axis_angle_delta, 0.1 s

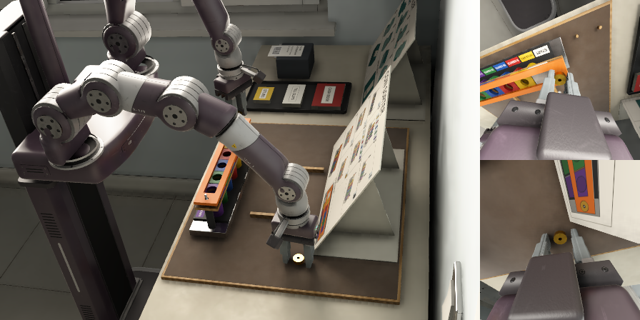R 570 -229 27, 0 0 -100, 99 -13 0, 43. L 343 170 148, 0 0 -100, 50 87 0, 23. Base. Camera 804 -1191 1071, -26 75 -60, 96 24 -12

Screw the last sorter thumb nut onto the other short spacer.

right position: 0.0 0.0 0.0
left position: 0.0 -0.1 -0.1; gripper: 1.3
base: 0.0 0.0 0.0
